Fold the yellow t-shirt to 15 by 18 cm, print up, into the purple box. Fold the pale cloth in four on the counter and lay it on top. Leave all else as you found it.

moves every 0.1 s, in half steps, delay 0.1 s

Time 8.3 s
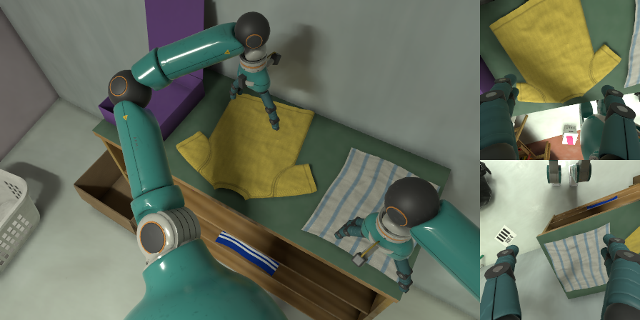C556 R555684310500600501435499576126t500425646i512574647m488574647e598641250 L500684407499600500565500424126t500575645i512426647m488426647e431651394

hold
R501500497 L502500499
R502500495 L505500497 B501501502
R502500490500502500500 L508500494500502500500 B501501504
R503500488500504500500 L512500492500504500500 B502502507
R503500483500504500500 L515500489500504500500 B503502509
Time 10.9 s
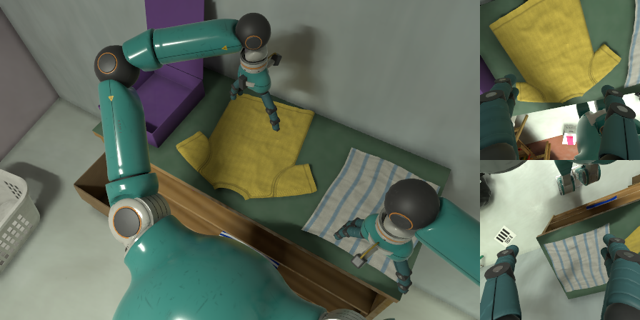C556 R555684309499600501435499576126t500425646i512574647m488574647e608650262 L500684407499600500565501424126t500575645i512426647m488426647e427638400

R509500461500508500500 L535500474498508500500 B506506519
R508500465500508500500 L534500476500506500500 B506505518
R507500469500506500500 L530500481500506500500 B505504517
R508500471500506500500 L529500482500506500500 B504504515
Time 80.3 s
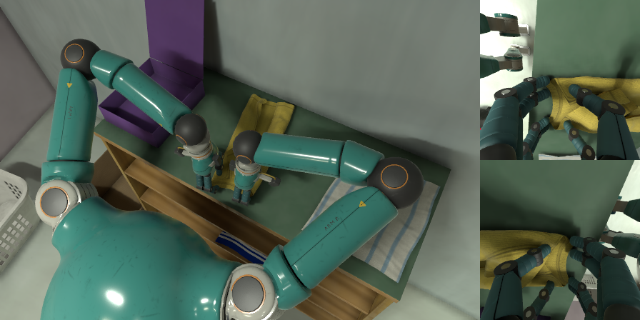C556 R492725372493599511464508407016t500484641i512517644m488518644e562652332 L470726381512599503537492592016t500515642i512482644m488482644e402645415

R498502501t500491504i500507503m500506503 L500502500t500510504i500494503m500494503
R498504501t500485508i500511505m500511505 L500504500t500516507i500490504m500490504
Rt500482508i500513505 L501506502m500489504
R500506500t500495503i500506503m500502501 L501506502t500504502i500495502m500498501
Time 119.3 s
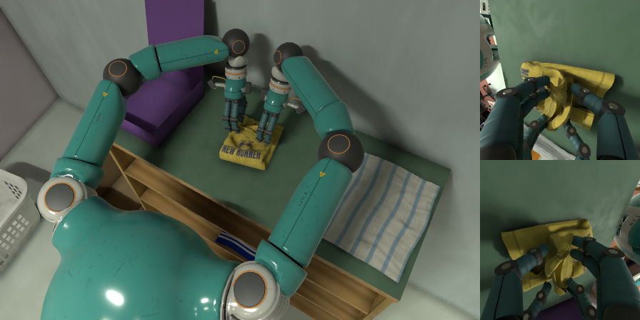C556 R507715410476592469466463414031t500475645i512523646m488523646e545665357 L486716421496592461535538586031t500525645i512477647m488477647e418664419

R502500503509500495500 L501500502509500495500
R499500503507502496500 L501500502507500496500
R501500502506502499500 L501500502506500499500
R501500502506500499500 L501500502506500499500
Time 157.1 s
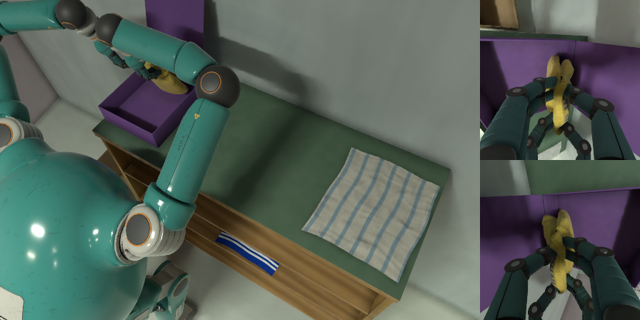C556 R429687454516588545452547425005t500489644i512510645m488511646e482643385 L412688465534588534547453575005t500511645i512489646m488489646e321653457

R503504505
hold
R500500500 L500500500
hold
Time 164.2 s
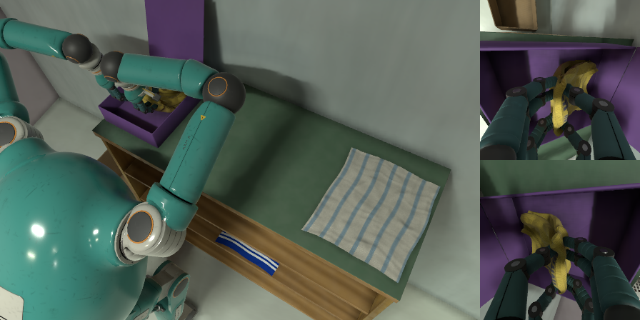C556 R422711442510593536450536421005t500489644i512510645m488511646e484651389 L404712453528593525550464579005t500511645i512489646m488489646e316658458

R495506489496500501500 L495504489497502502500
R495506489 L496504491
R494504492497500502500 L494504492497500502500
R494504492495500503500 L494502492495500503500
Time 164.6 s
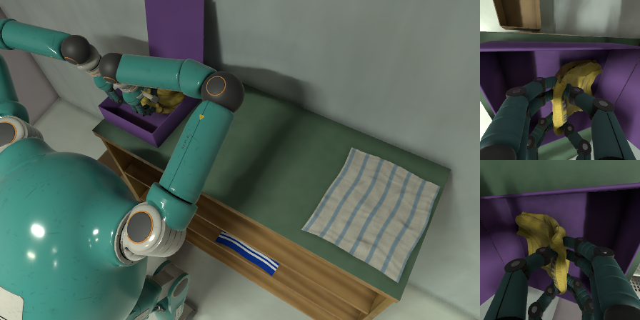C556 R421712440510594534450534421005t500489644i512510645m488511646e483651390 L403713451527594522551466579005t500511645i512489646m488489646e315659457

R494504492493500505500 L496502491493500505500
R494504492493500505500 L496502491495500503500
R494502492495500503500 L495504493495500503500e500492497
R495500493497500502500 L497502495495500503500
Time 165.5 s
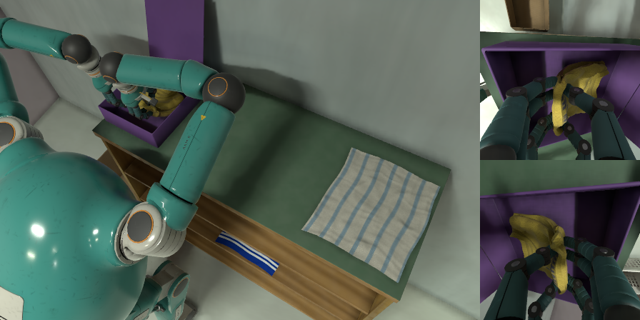C556 R419713437506596529448528419005t500489644i512511645m488511646e484652390 L401713448523596517552473581005t500511645i512489646m488489646e316657457

Ri500493498 Li500507497m500507497
R502500503498500501500t500508497i500494498m500493498 L502500503498500501500t500493497i500506498m500506498
R502500503498500501500t500502499i500499499m500498499 L502500503t500498499i500502499m500502499
R503498505497500502500t500496501i500503500m500503500 L501500504497500502500t500504500i500497500m500497500
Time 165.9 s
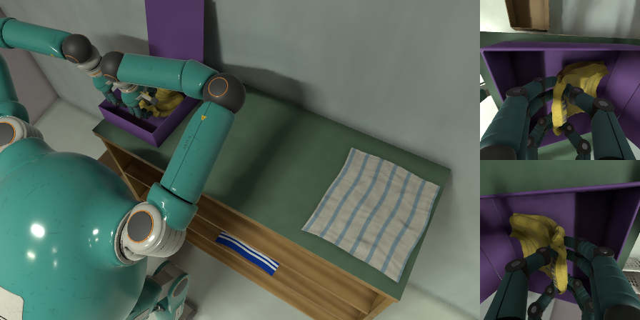C556 R419713437505596528448526419005t500489644i512511646m488511646e484653390 L401713449523596516552474581005t500511645i512489646m488488646e316657457

Rt500495501i500503501m500503500 L501498504m500498500
R502498503498500501500t500492501i500507501m500506500 L502498503498500501500t500507500i500493500m500494500
R502500503498500501500i500504501m500503501 L502498503498500501500i500495500m500496500
R502498503498500501500t500494500i500506500m500505500 L502498503t500508500i500494500m500494500
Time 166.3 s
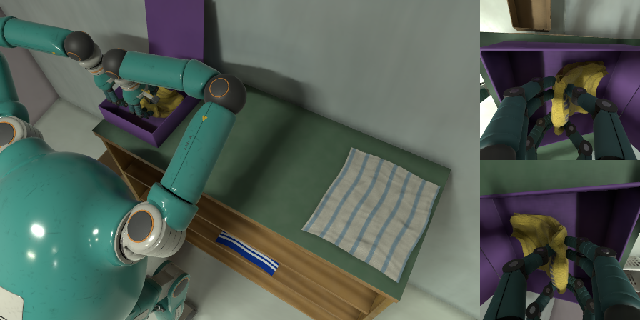C556 R420712438504596526448524418014t500484645i512515646m488515646e484653390 L402713449522596515552476582014t500516645i512485646m488485646e317658458

R502498503497500502500t500498500i500502500m500502500 L502500503498500501500t500503500i500497500m500497500
R502498503t500496500i500505500m500505500 L502500503t500504500i500496500m500496500
R502500503498500501500t500499500i500502500m500503500 L501498504498500501500m500497500
R502498503498500501500t500495500i500505500m500506500 L501498504497500502500t500504500i500495500m500495500
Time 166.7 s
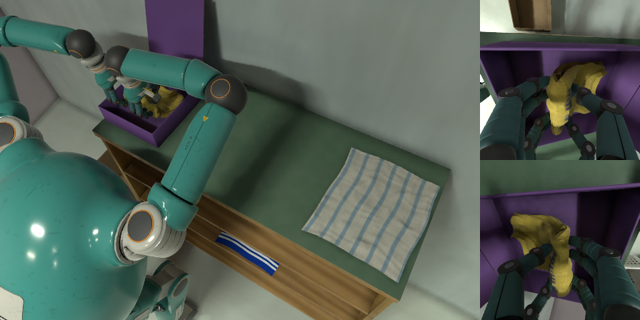C556 R420712439503597524448522418024t500479645i512520647m488519646e485654390 L402713450521597514552477582025t500522645i512480646m488480646e317658458

R502498503 L502498503
R501498502498500501500t500497500
L501500502
R500500500
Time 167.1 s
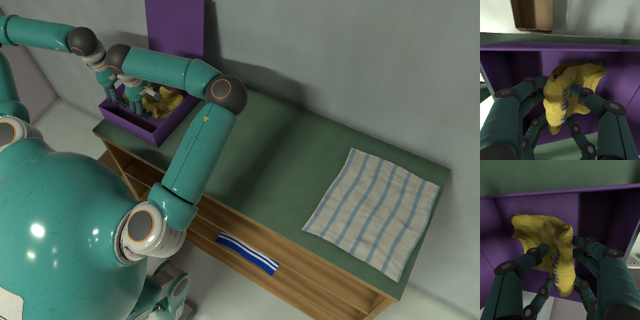C556 R420712439502597523447521417034t500474645i512524647m488525647e485654390 L402713451520597512553479582034t500526645i512475646m488475646e318658458

hold
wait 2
R499500498497500502500 L499500498497498502500
R498500497493500505500 L499500496492500503500
R498498497491500504500 L498498494489500505500
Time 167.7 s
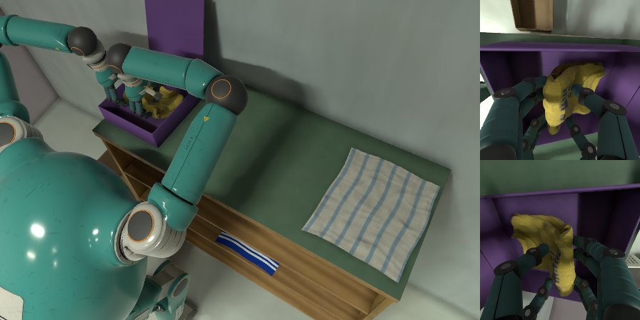C556 R420712439501598521447519417034t500474645i512525647m488525647e485655390 L402713451519598511552481583034t500526645i512475646m488475646e318658459

R497498495487500507500 L497498495489500508500
R494498492487500509500 L495498493487500509500
R494500492487500509500 L496500491486500508500
R494498492486500508500 L496498491486500508500
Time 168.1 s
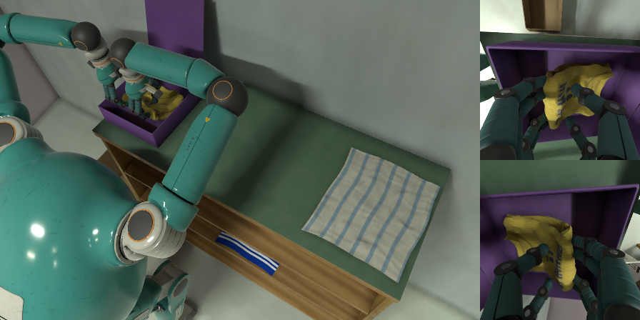C556 R419711438497599514447510416034t500474645i512525647m488525647e486656391 L402712449515599503553489584034t500526645i512475646m488475646e320658459

R494498492486500508500 L494498492487500509500
R494498492487500509500 L494498492487500509500
R496498491487500509500 L494498492487500509500
R494498492489500508500 L495498493486500508500
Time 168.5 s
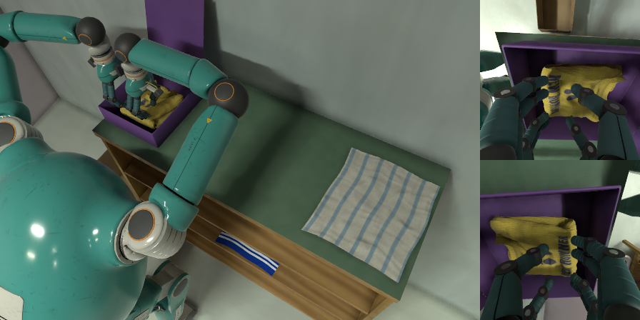C556 R418711436490599504446498416034t500474645i512525647m488525647e486659392 L400712447508599493553501585034t500526645i512475646m488475646e322658460

R494498492487500507500 L494498492486500508500
R494500492487500507500 L496498491489500508500
R495498493489500508500 L496498491490500507500
R496498491489500508500e502500499 L494498492489500508500
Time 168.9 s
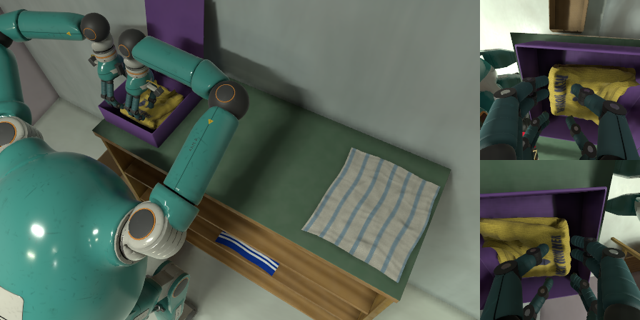C556 R417711434484599494447486416034t500474645i512525647m488525647e486662393 L399711445502598483553514584034t500526645i512475646m488475646e324658461

R494498492490500507500e498500501 L494498492489500508500
R494498492489500505500 L494498492490500507500
R495498493489500505500 L496498491489500505500
R495498493492500506500 L495500493491500504500
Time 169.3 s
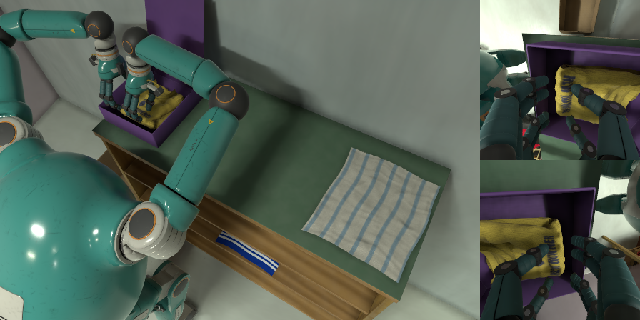C556 R415710432480597487448478418034t500474645i512525647m488525647e486662393 L398711443497597476552522582034t500526645i512475646m488475646e325659462

R495500493493500505500 L497500495493500505500
hold
hold
hold
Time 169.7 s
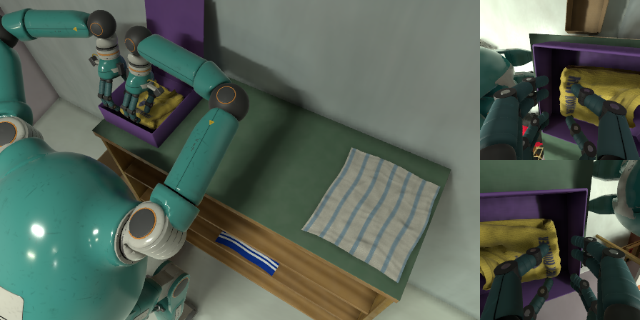C556 R415710431477596482448472419034t500474645i512525647m488525647e486663393 L397711442494596471551528581034t500526645i512475646m488475646e326659462

R500492500502500499500 L500494500502500499500
R502486499503500498500i500501500 L499488498503500498500
R502480499505500497500 L499482498505500497500
R502478496508500497500t500499500m500501500 L499480498507500495500t500501500m500499500
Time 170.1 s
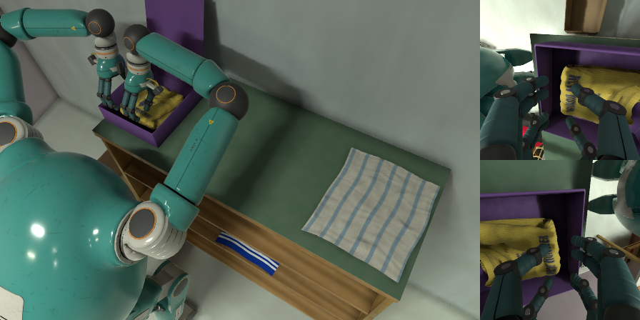C556 R415708430478596484448474418034t500474645i512525647m488525647e485662393 L397709442495596472552526582034t500526645i512475646m488475646e326659462

R504476495509500496500 L499478498508500494500
R505478494508500494500 L499478496509500496500
R507480493508498494500 L499482496509500496500e494484492
R509484489507498493500i500501500 L499484496509498496500t500501500i500499500
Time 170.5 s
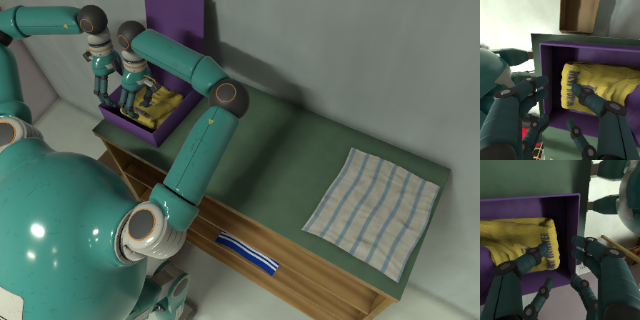C556 R416703429481598490447481417035t500473645i512526647m488526647e486659392 L397705441499598479552519583035t500527645i512475646m488474647e324657460

R517486486509496491500 L499486496510496497500
R525490480509494491500 L498488494512496499500
R536490474506494491500e526484474 L500488493512496499500
R542492470506496491500t500499500m500501500e531482468 L501490492510496497500m500499500
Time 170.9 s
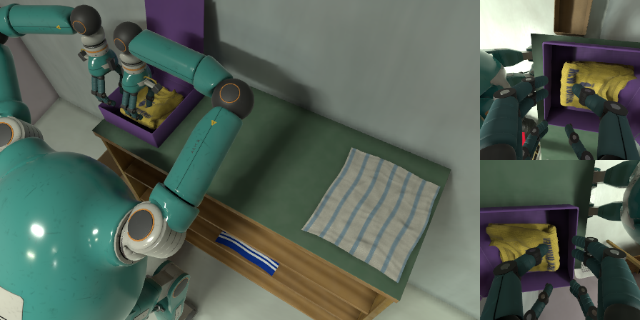C556 R421700425488599496450490414036t500473645i512526647m488526647e490654387 L397701440501599488550510586037t500528645i512474646m488474647e323653459

R547492466506496491500e536486464 L503492490509496499500
R549494465507494493500e539492462 L503494490509494499500
R548496468505494494500e538496463 L501496492509496499500
R547498469503496493500e536500464 L500498490507498500500
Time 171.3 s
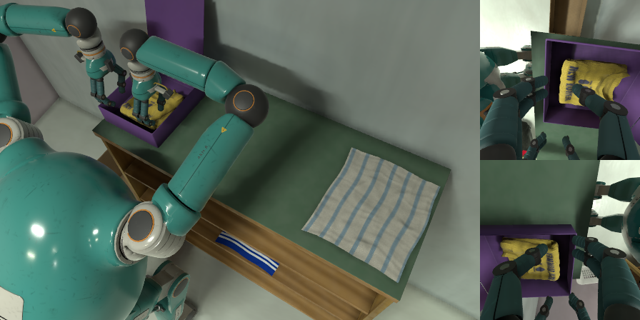C556 R432699418494600500453497412037t500472646i512526647m488527647e498652379 L397700438503600495547504588037t500528645i512474646m488473647e324652458

R539498472503498493500e530500469 L501498492506498501500
R531500478502498496500e525500473 L501498494504498499500
R518500487
hold
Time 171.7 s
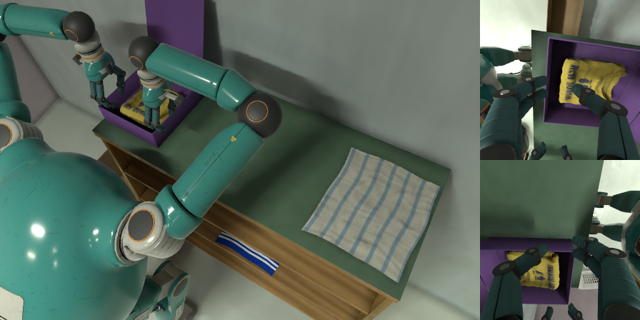C556 R439699414497600502454500411037t500472646i512526647m488527647e503652373 L397700437503600498546500589037t500528645i512474646m488473647e324651458

hold
hold
B500499500
B500498500
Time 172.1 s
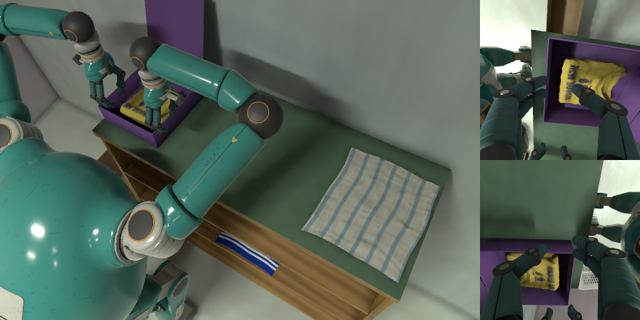C556 R439699414497600502454500411037t500472646i512526647m488527647e503652373 L397700437503600498546501589037t500528645i512474646m488473647e324651458

B500496500
B500493499
B500491499
B500489499
